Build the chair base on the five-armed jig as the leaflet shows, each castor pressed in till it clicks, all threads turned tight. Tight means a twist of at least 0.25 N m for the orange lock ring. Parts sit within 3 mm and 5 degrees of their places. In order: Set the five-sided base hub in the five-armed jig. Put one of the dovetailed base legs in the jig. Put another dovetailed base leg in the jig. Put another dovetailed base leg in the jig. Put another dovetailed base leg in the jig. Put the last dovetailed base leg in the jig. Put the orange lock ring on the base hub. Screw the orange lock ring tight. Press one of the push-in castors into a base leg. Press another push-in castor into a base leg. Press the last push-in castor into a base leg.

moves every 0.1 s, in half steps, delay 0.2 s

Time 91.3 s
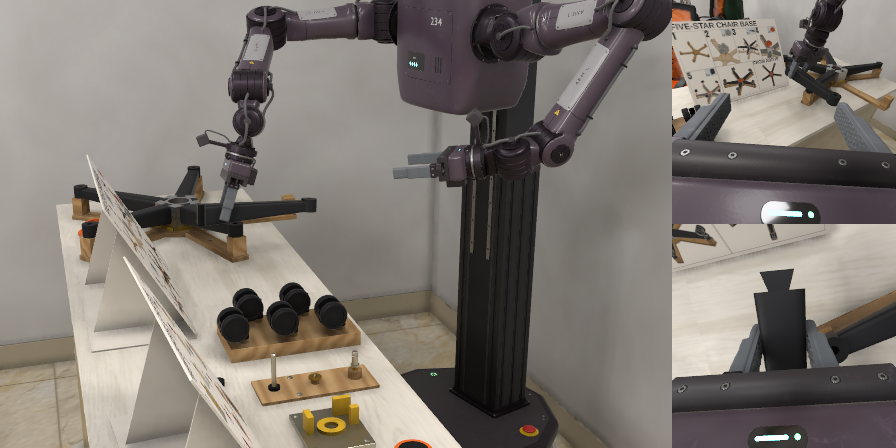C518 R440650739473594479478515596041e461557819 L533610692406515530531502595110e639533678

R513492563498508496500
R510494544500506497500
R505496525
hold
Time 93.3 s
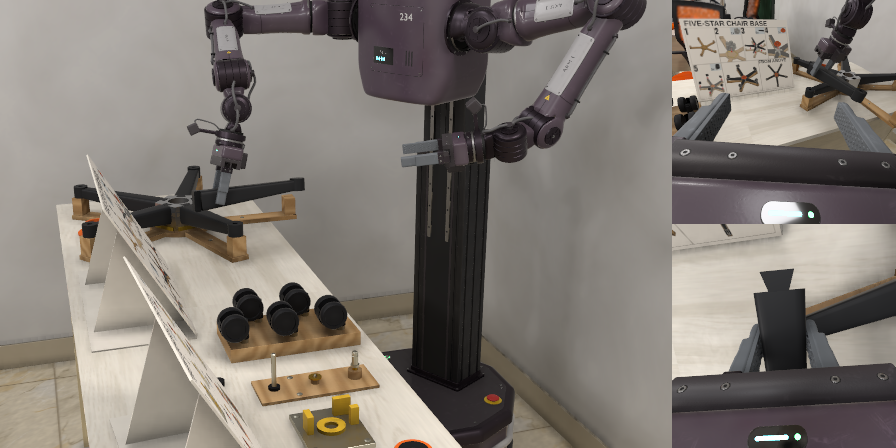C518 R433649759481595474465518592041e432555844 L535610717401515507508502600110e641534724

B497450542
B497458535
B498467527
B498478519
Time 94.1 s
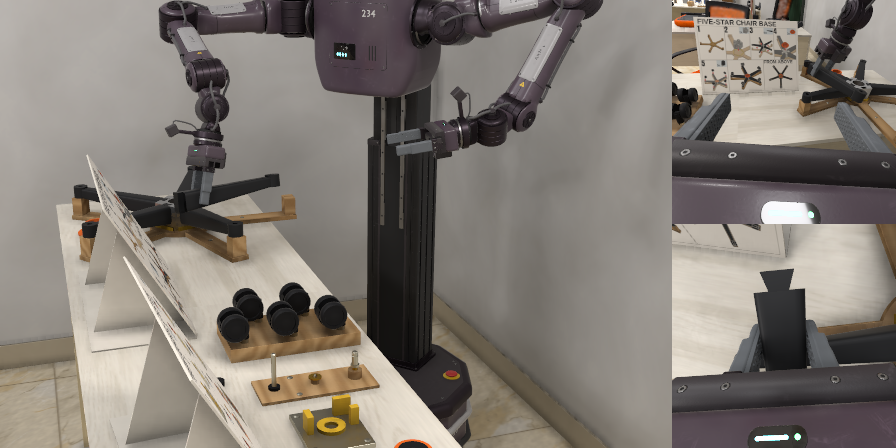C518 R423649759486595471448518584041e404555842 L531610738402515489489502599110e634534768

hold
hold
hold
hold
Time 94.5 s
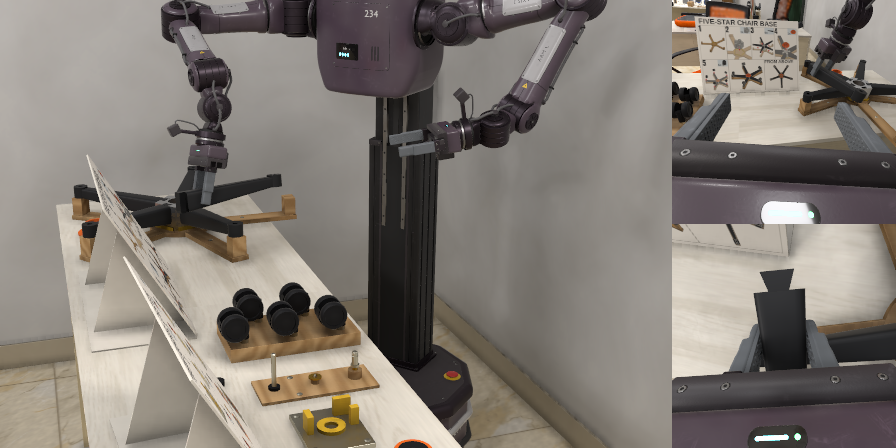C518 R424649759486595471448518584041e405555842 L532610737402514489489502599110e634534767

hold
R499496523501502498500
R499496548503506500500
R493494575503510500500
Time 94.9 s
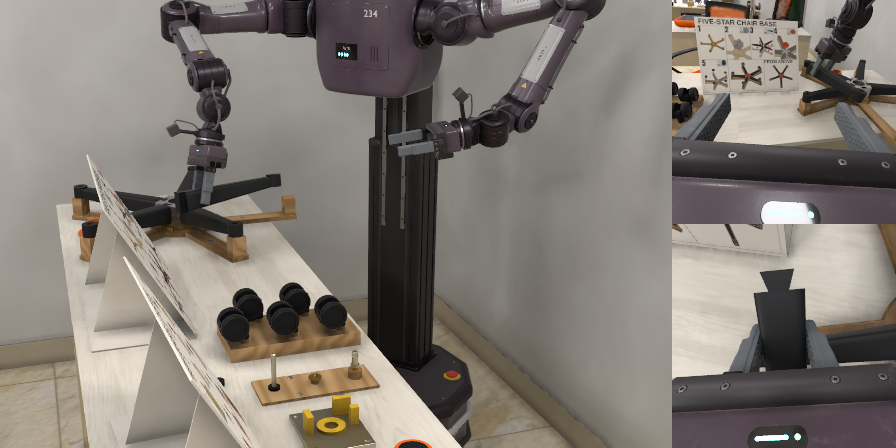C518 R424649759486595471448518584041e405555842 L532610737402515489489502599110e634534767

R487492592506512499500
R478492603508514499500
R472494607510516500500
R486496610512516502500
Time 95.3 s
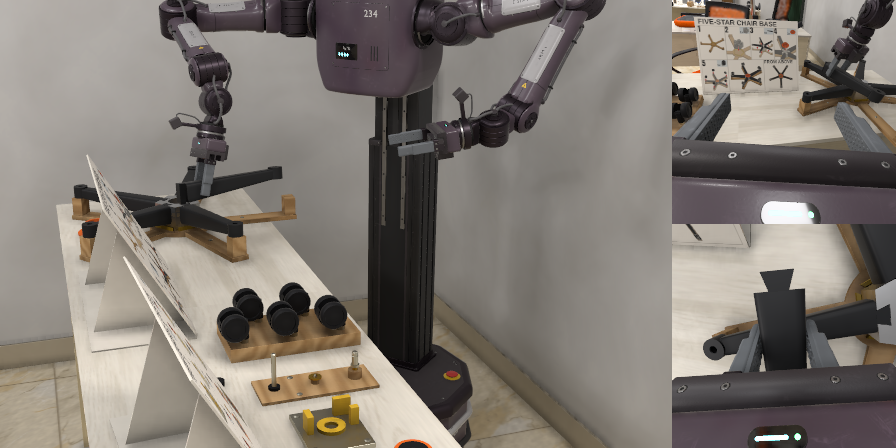C518 R422648776483596475455515588041e402554853 L532610737402515489489502599110e634534767

R504496609513514503500e499492556
R518496605513510503500
R525502595513508503500
R522520575510506503500
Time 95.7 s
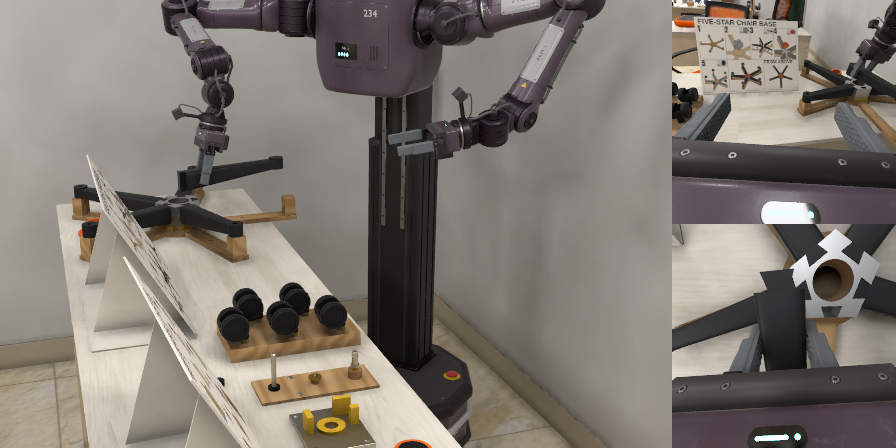C518 R420647800479597485465507593041e401553870 L532610737402515489489502599110e634534767

R513536547507504501500
R507538523
R504528508
R502514504
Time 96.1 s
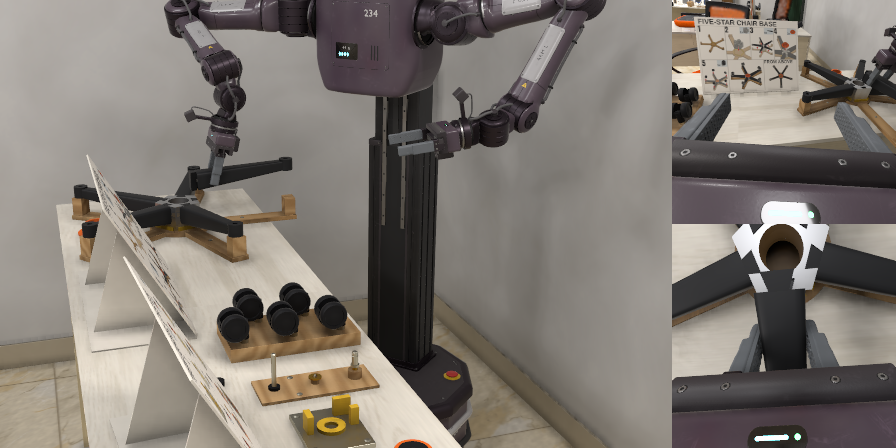C518 R424653814477597493469500595041e402555876 L532610737402515489489502599110e634534767

hold
hold
hold
hold
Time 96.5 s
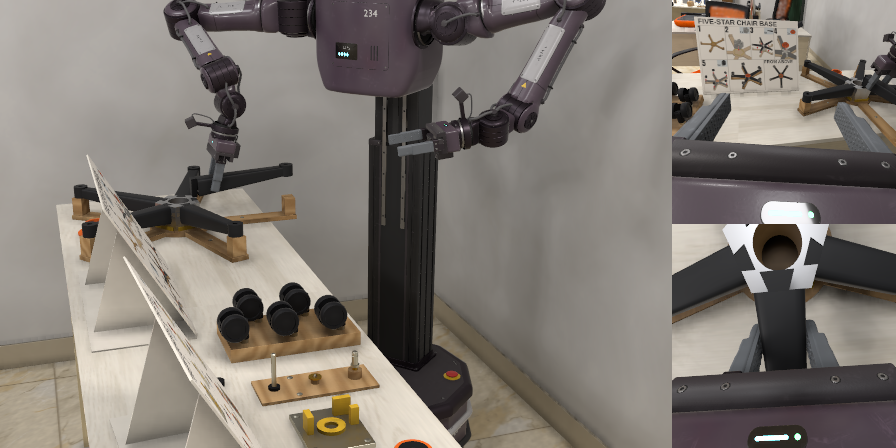C518 R424656815477597493469500595041e402557875 L532610737402515489489502599110e634534767

hold
R501498498
R503498497
R503498500
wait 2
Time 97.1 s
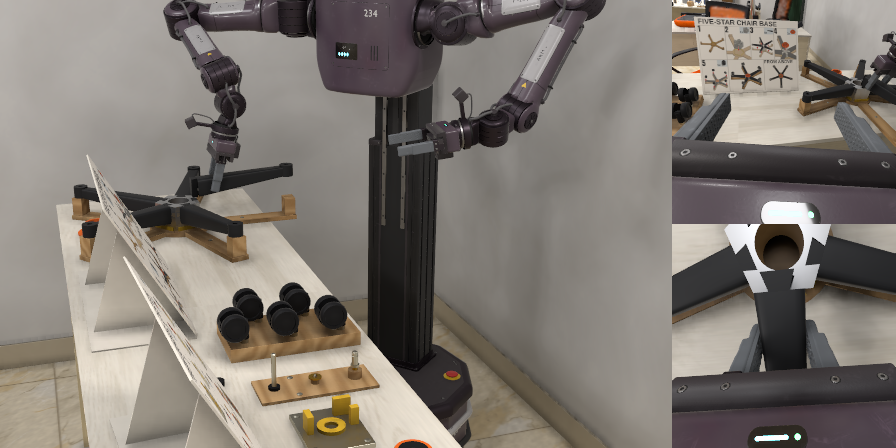C518 R424656814477597493469500595041e402557875 L532610737402515489489502599110e634534767

hold
R501502506
R501504506
R500506503
R500508503
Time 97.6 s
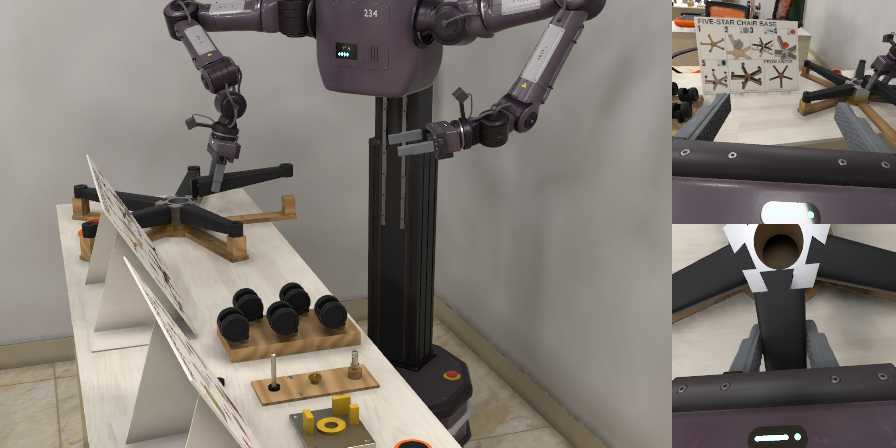C518 R424656814477597493469500595041e402557875 L532610737402515489489502599110e634534767

R500508503
R502508501
R502508501
R502508501
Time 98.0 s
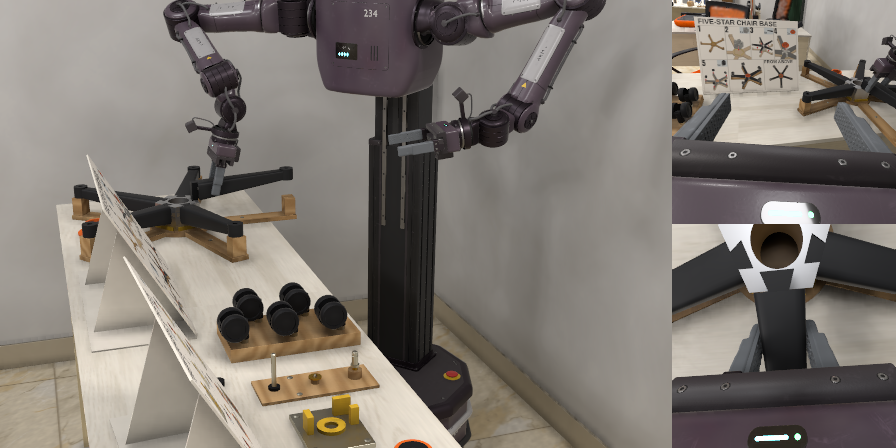C518 R424658815477597493469500595041e402557875 L532610737402515489489502599110e634534767

R502508501
R502508501
R502506501
R502506501
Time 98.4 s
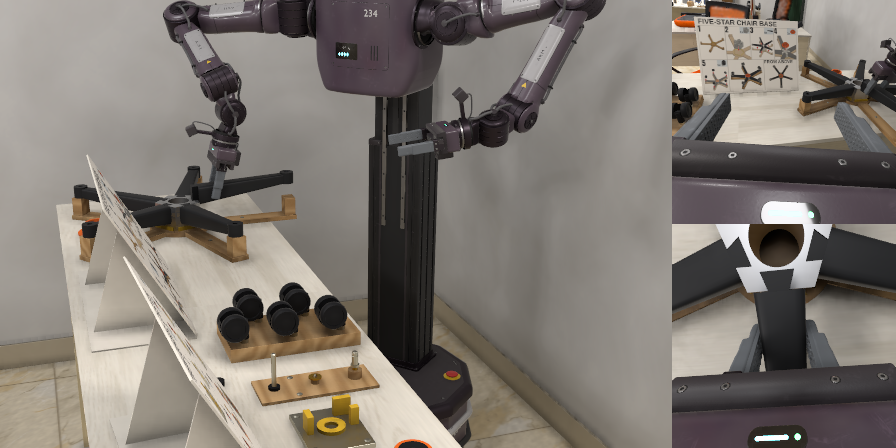C518 R424661814477597493469500595041e402558874 L532610737402515489489502599110e634534767

R502508501
R500510503
R502508504
R502508501
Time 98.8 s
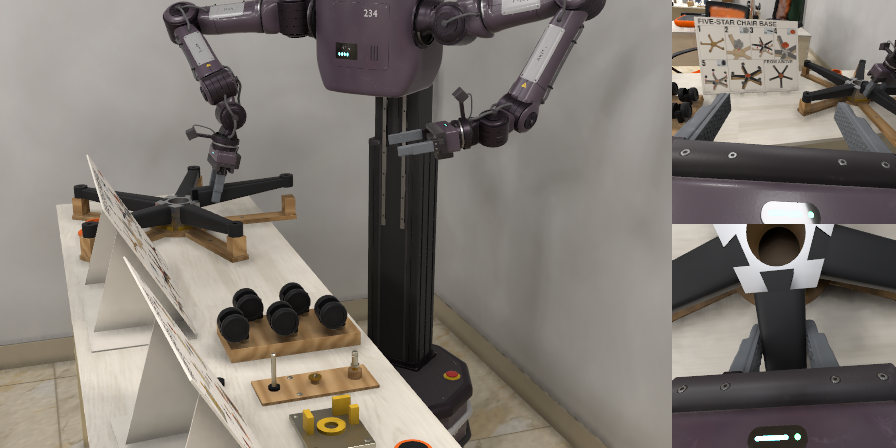C518 R424663814477597493469500595041e402559873 L532610737402515489489502599110e634534767

R502508501
R502508501
R502508501e498496490
R502508501
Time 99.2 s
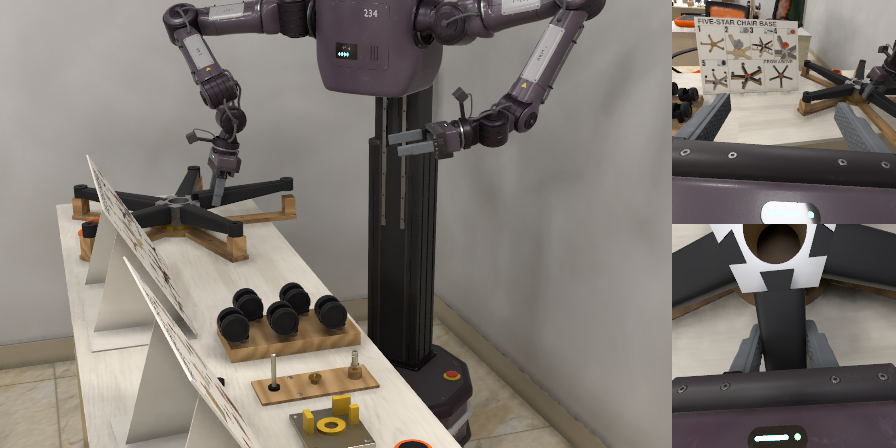C518 R424665814477597493469500595041e402560873 L532610737402515489489502599110e634534767

R502506501
R503506503
R500508503
R500508503
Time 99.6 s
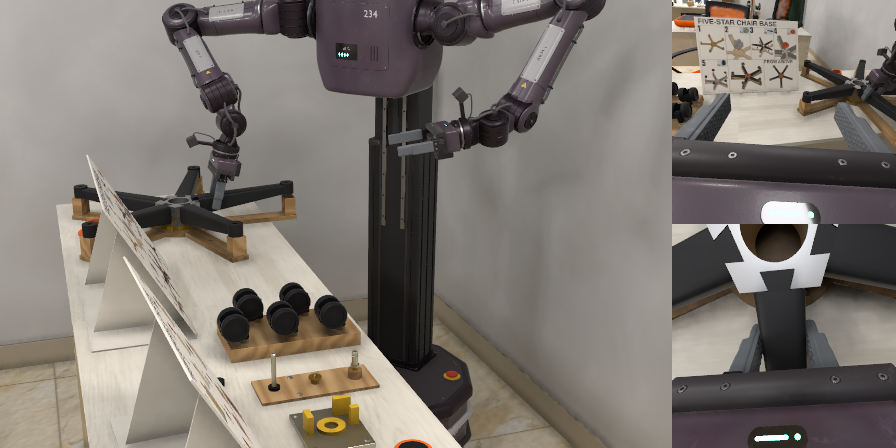C518 R424668814477597493469500595041e402560871 L532610737402515489489502599110e634534767

R502508501
R502506501
hold
hold
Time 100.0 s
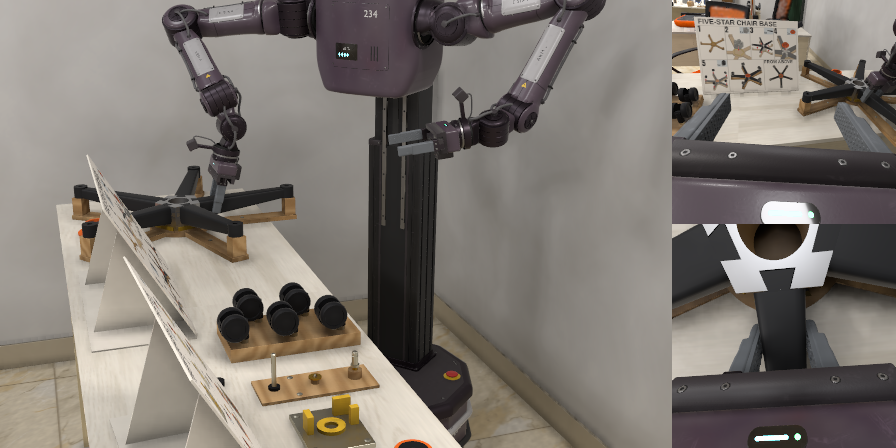C518 R424670814477597493469500595041e402561870 L532610737402515489489502599110e634534767

R502498501
hold
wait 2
R500500503500500500517
hold
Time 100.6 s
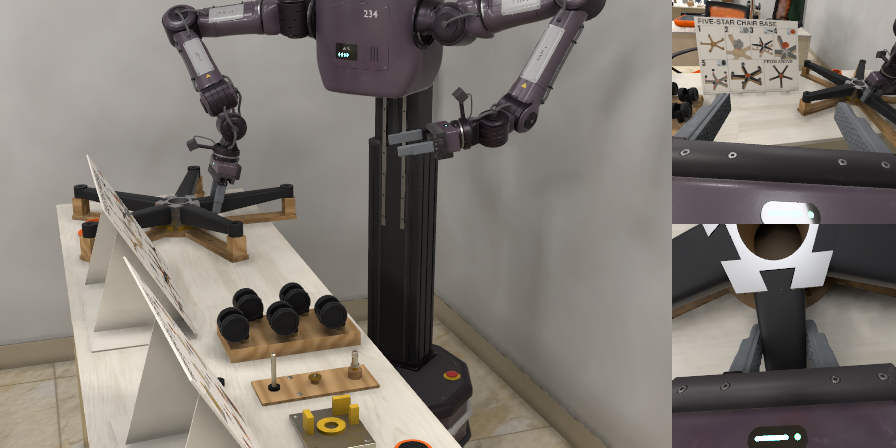C518 R424670814477597493469500595041e402561870 L532610737402515489489502599110e634534767

hold
hold
hold
hold
R500492500
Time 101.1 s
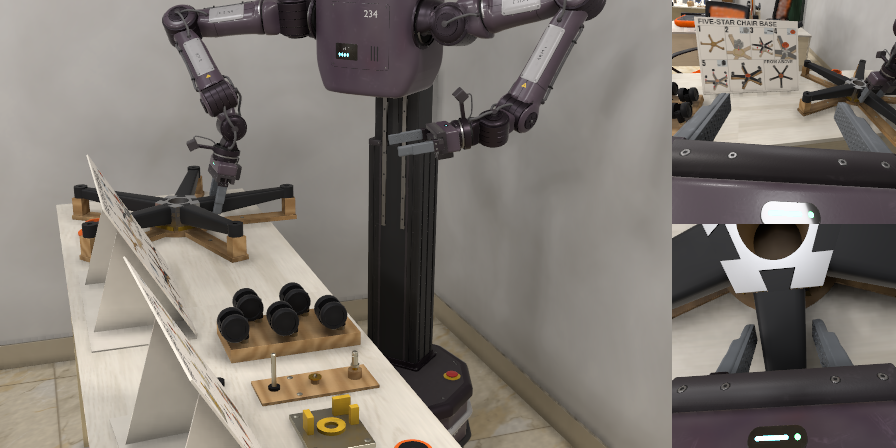C518 R424670815477597493469500595058e402561870 L532610737402515489489502599110e634534767

R502478501
R500460503
R497442500
R488436496498500499517
R465444487496498499500
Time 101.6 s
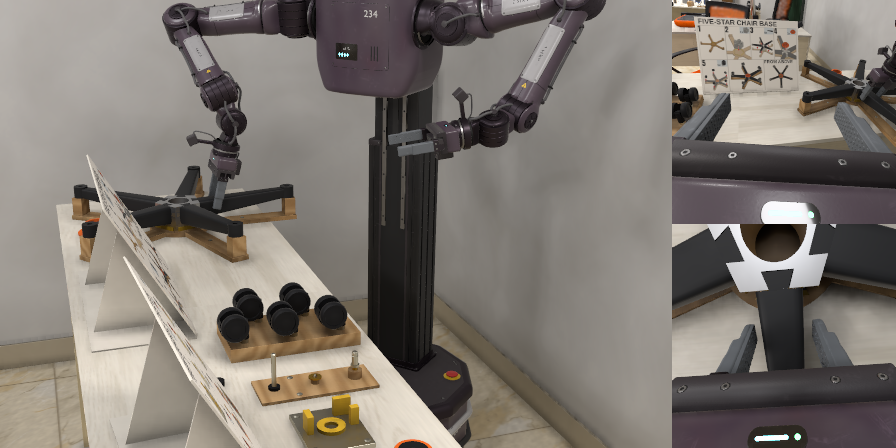C518 R424665815477597493469500595058e402559872 L532610737402515489489502599110e634534767

R438458478493494502500
R414478469492492504500
R398492463493490502500
R393496464494488501500
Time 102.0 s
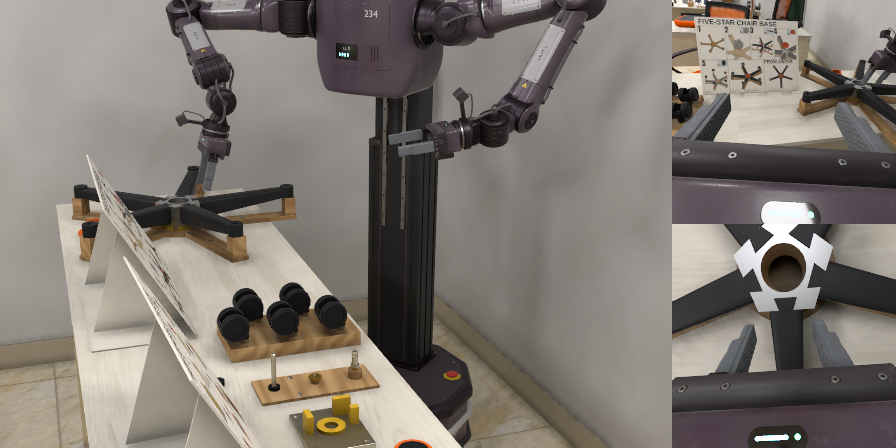C518 R416653811477597489467503594067e403556880 L532610737402515489489502599110e634534767

R393494467499488502500e497492487
R392494471503490500500e495490468
R393494472507490498500
R397496475512490492500
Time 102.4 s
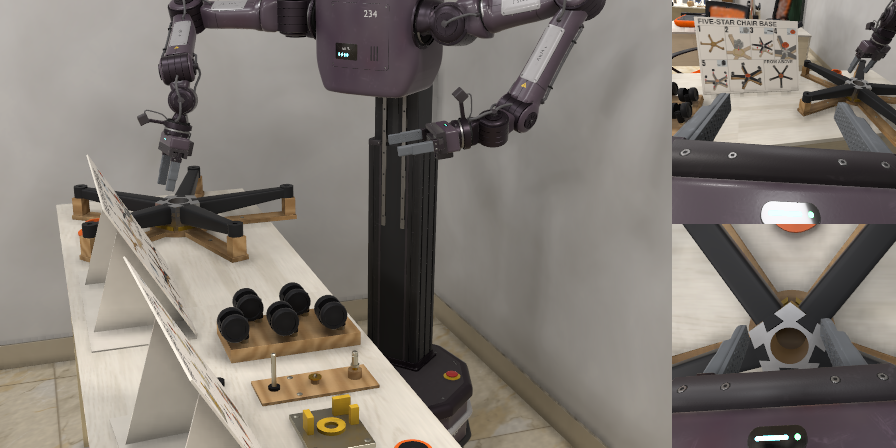C518 R393652803478596484459505591075e403554882 L532610737402515489489502599110e634534767

R404496476514490486500
R420498481514492483500
R432500486512492482500e505494399
R443510487511494483500
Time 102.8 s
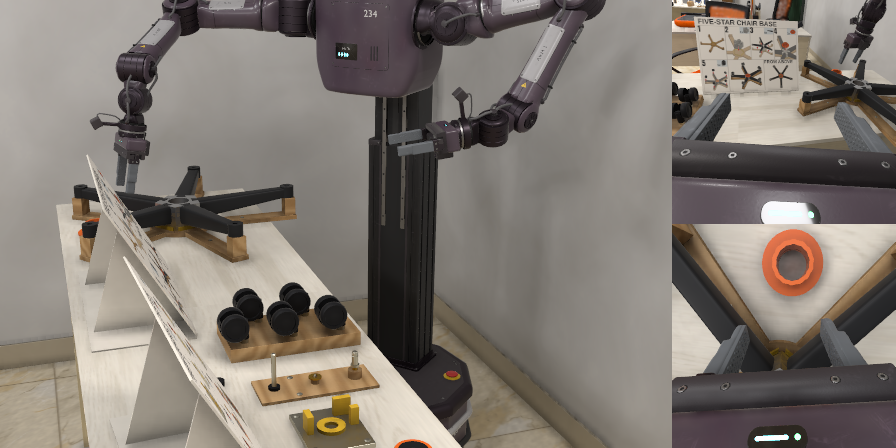C518 R370651797486599491452501588075e401553868 L532610737402515489489502599110e634534767

R453526488509496489500
R471540494505498494500
R487536497
R497522503500500500500
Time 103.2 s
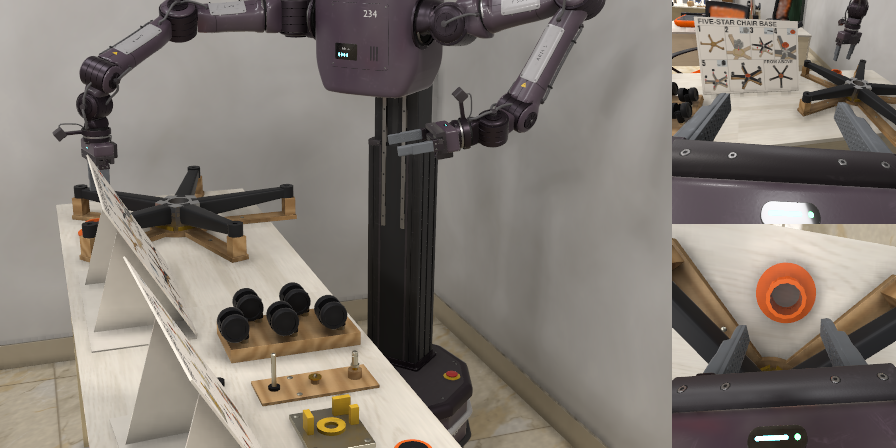C518 R357655794499600499448500585075e403556846 L532610737402515489489502599110e634534767

R501508506
hold
R502498501
hold
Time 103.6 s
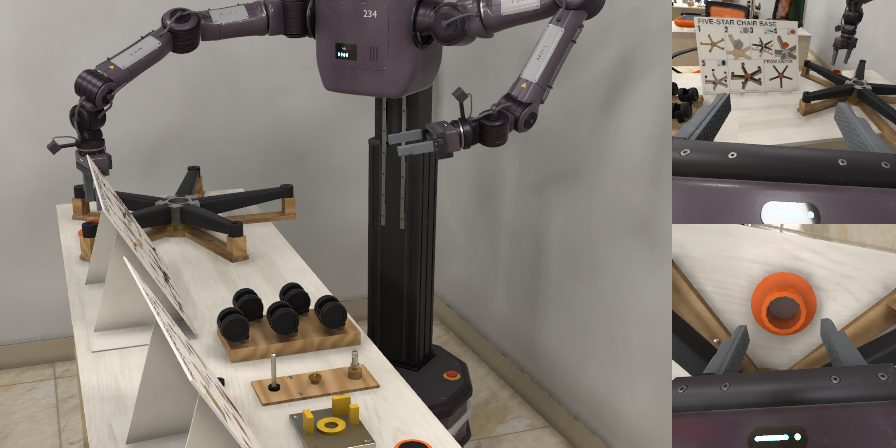C518 R355660793500600500447500585075e405560840 L532610737402515489489502599110e634534767

R502508501
R502526501
R500542500
R500550500
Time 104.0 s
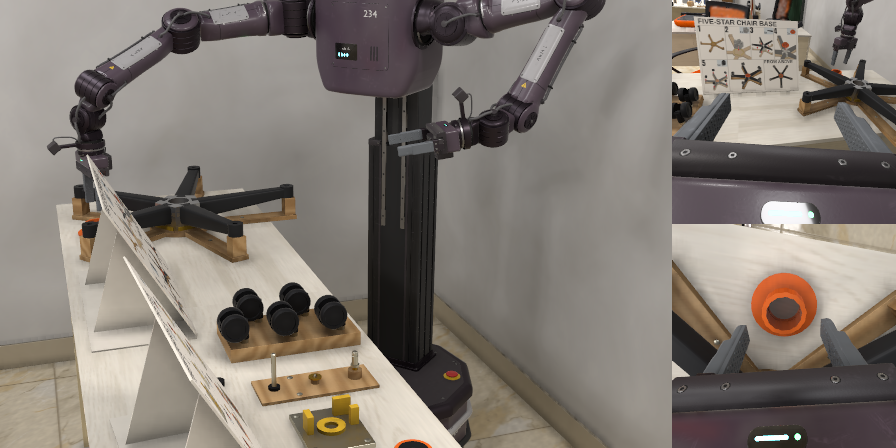C518 R355661793500600500447500585075e406561840 L532610737402515489489502599110e634534767

R502548501
R502540504
R502524504
R503508503
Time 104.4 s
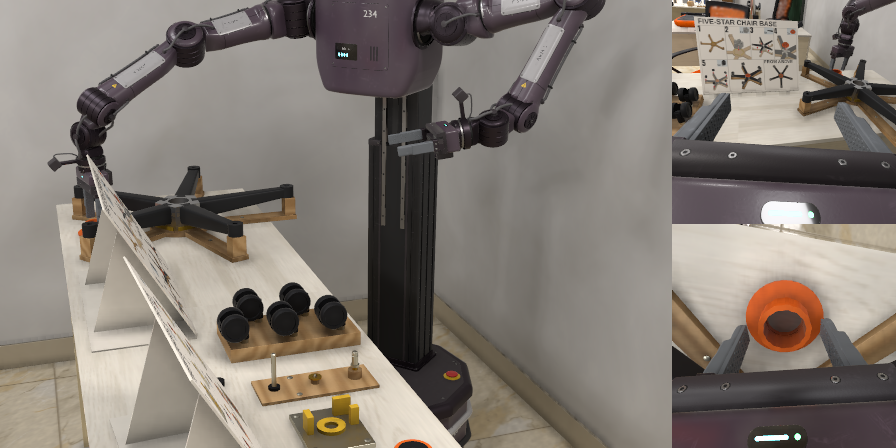C518 R354672793500600500447500585075e409569834 L532610737402515489489502599110e634534767

R503500503
hold
R503498503500500500473
hold
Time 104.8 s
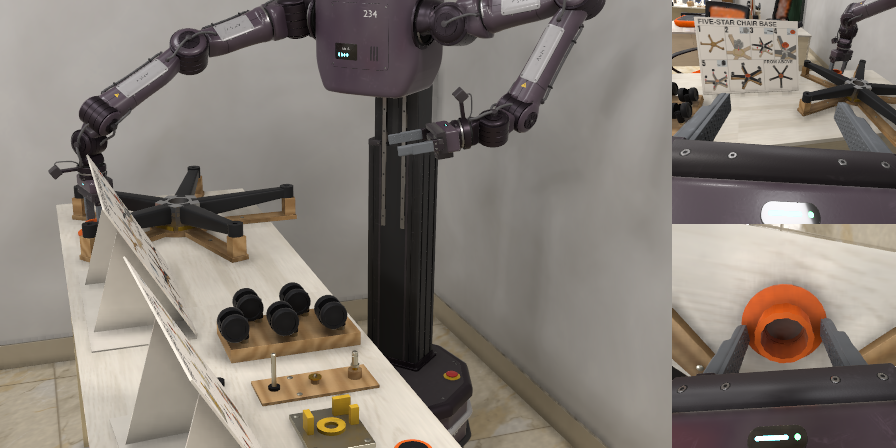C518 R354675793500600500447500585075e411572832 L532610737402515489489502599110e634534767

hold
hold
hold
hold
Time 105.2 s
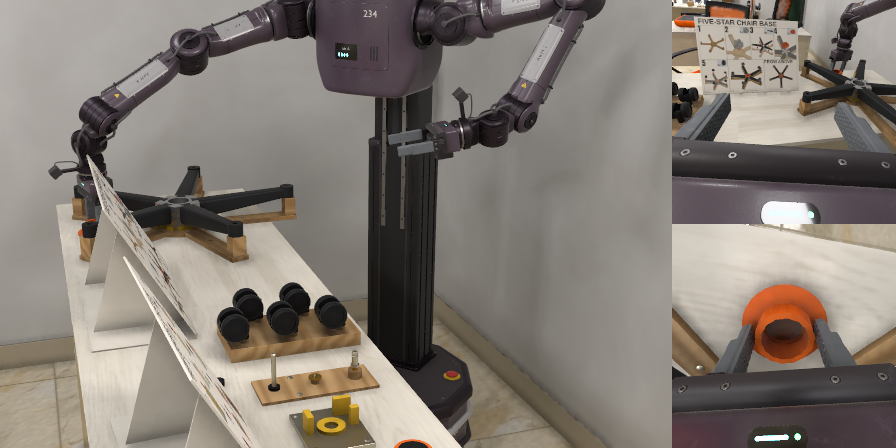C518 R354675793500600500447500585056e411572832 L532610737402515489489502599110e634534767

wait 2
R503498503500500500504
R503494503
R503480503
R505462504500498500500
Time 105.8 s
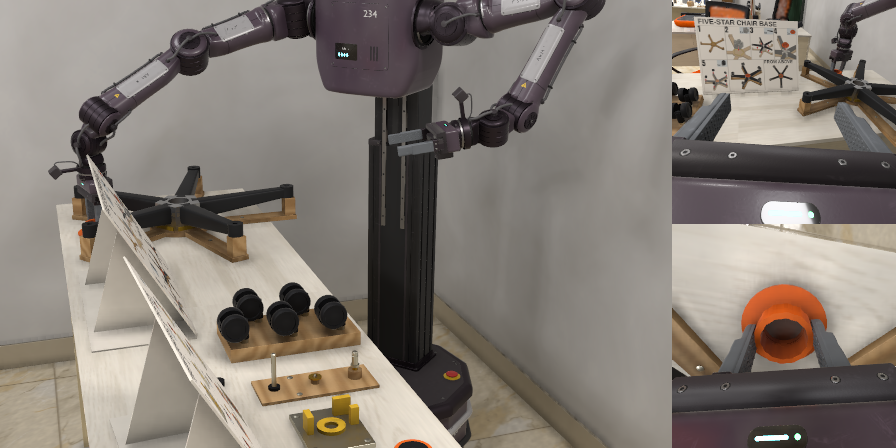C518 R354675793500600500447500585055e411572832 L532610737402515489489502599110e634534767

R516444508500484500500
R530432514500468500500
R547432518500444500500
R565442522500422500500
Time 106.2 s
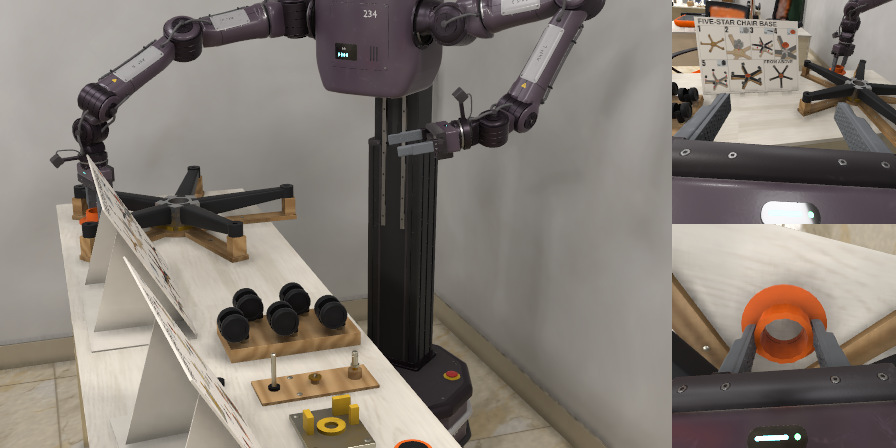C518 R356666793500600500440500580055e407565838 L532610737402515489489502599110e634534767

R576458523501410498500
R581468524501404498500e494472555
R581476524501402498500e497484552
R581482524501402498500e499486543
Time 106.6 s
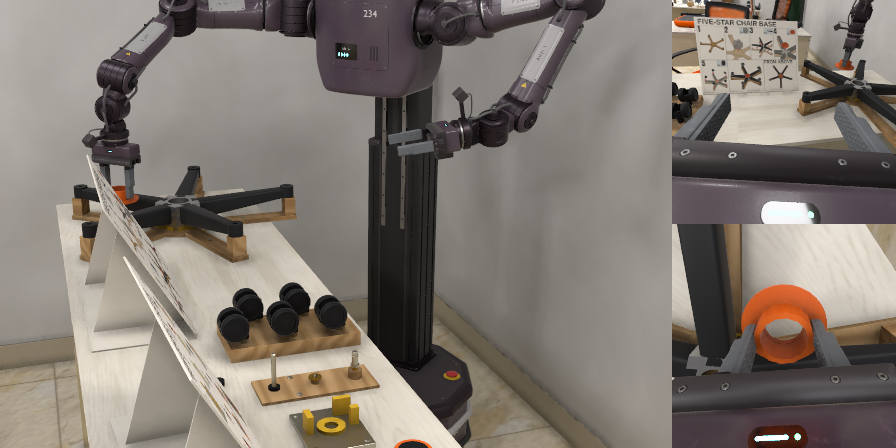C518 R371655798499600500405499531055e402552855 L532610737402515489489502599110e634534767

R581484527501402498500
R581482524500402497500e501496540
R575482525501408498500
R566482520500418500500
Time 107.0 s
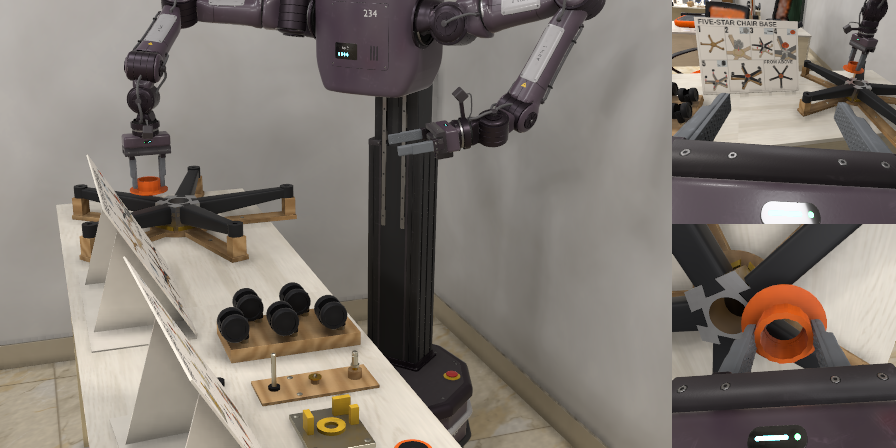C518 R388651803500600500410500457055e401548867 L532610737402515489489502599110e634534767

R553500517500434500500
R540522514501452498500
R524532509501474498500
R509530502500490500500
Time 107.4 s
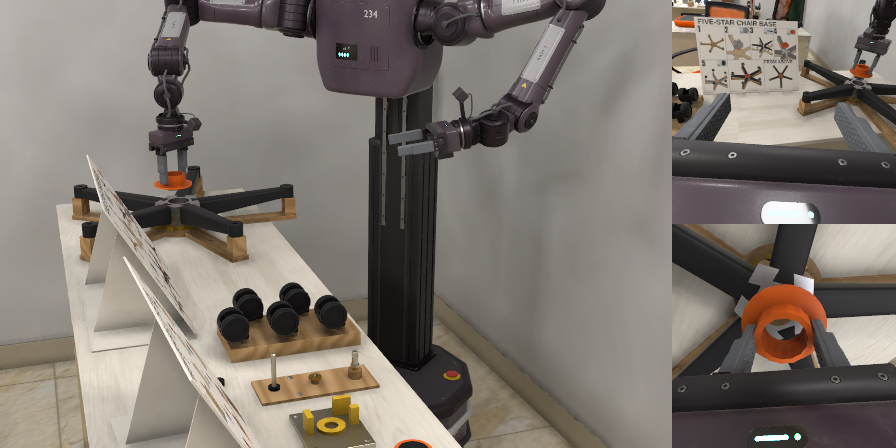C518 R402650807500600500448500415055e402548874 L532610737402515489489502599110e634534767

R502516501
hold
R500498503
hold
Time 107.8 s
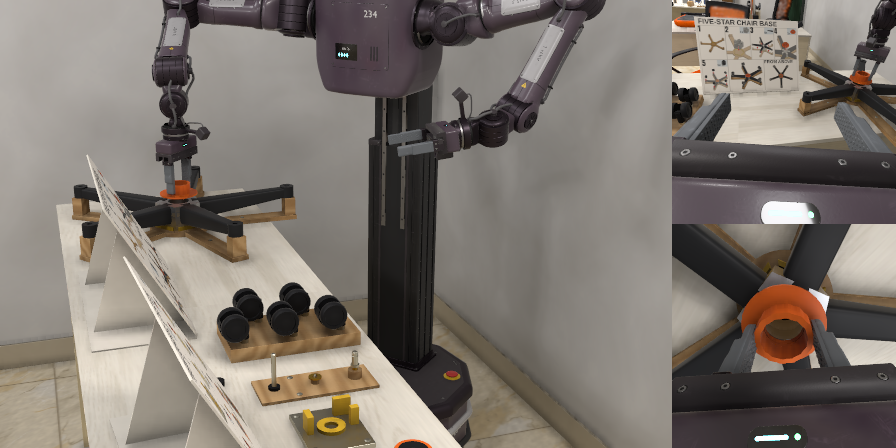C518 R404655808500600500455500411055e402550872 L532610737402515489489502599110e634534767

hold
R499504502
R497508500498500499500
R499508502
R502506501
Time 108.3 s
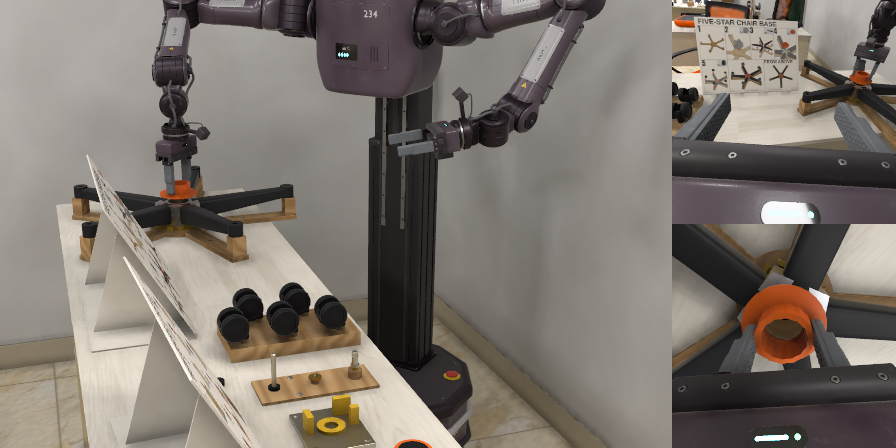C518 R403655808500600500455500411055e402550872 L532610737402515489489502599110e634534767

R502504501
R502504501
R502506501
R500506503
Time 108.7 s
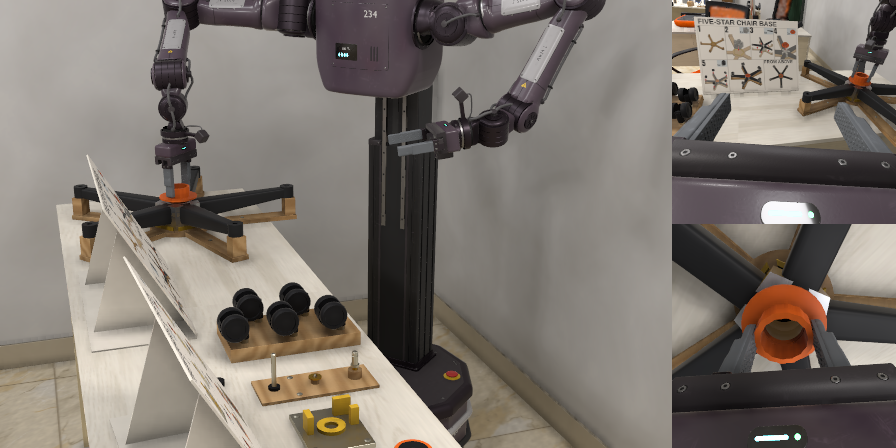C518 R403657808500600500455500411055e402550872 L532610737402515489489502599110e634534767

hold
hold
R500504503500544500500
R500504503500588500500
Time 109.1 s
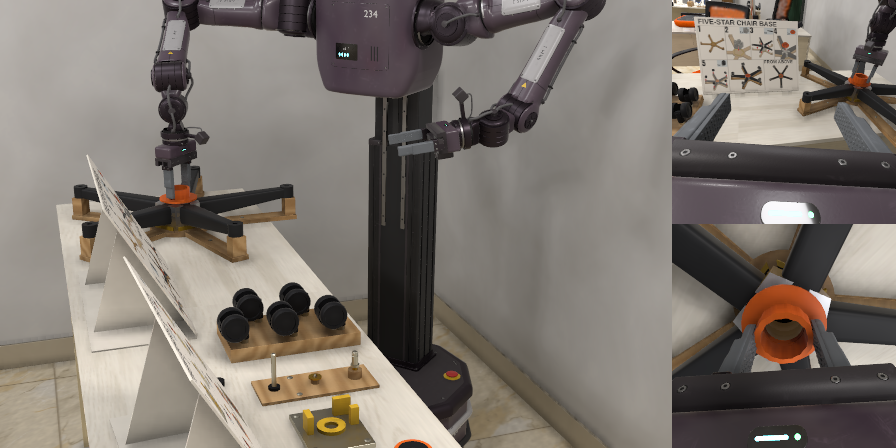C518 R403658808500600500455500411055e401551872 L532610737402515489489502599110e634534767

R500504503500600500500
R500504503500602500500
R502504504501604498500
R502504504501602498500
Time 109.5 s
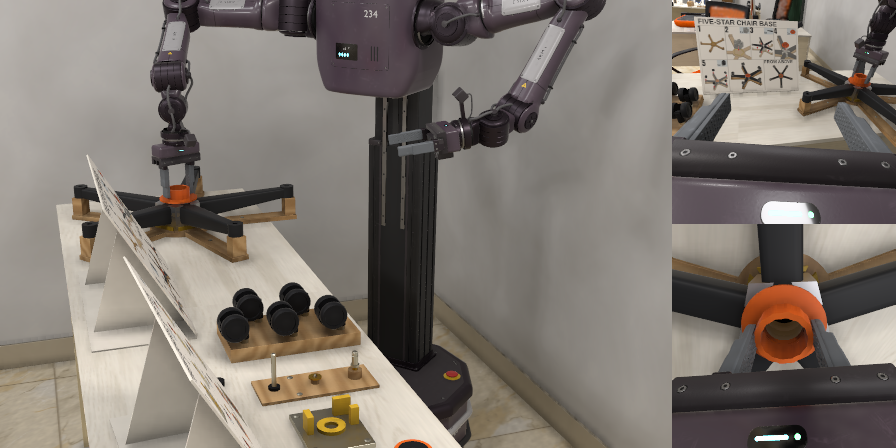C518 R403658807500600500417500444055e402552872 L532610737402515489489502599110e634534767

R503504503501602498500
R503504503501602498500e498500493
R503504503501602498500
R505504504501602498500
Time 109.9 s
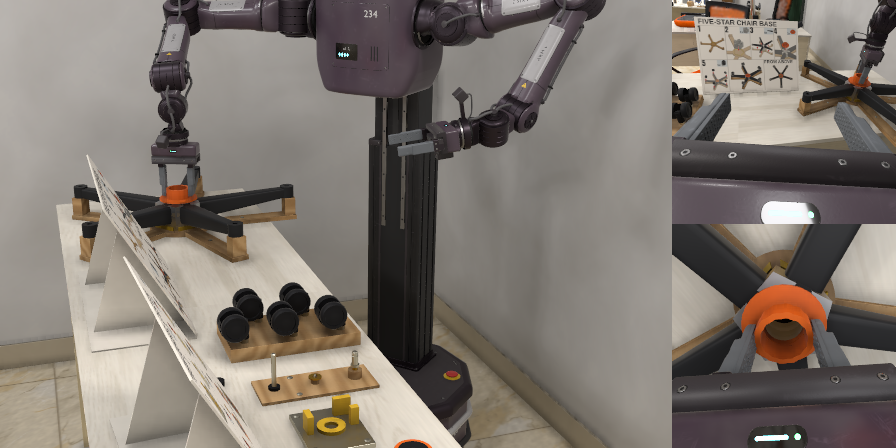C518 R403658807500600500402500519055e402555873 L532610737402515489489502599110e634534767

R505502504501604498500
R505502504500602497500
R506502502500602497500
R506502502500602497500
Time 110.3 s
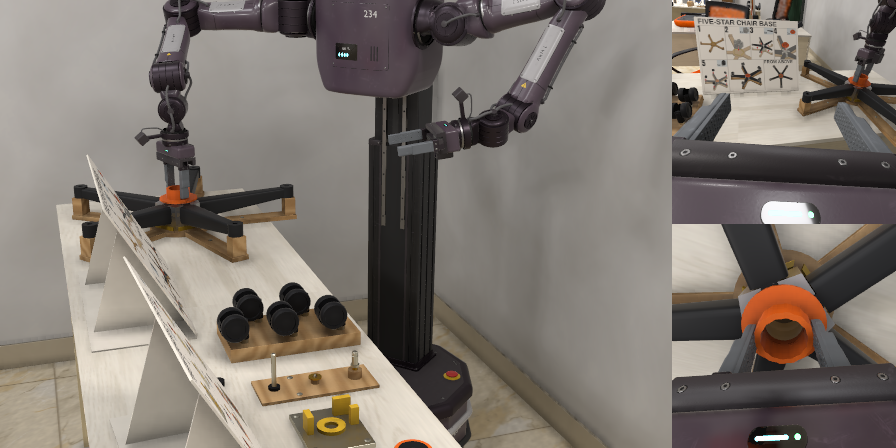C518 R403658808500600500444500583055e402555874 L532610737402515489489502599110e634534767

R506502502500602497500e499502494
R506502502500602497500
R506502499500602497500
R506502499500602497500
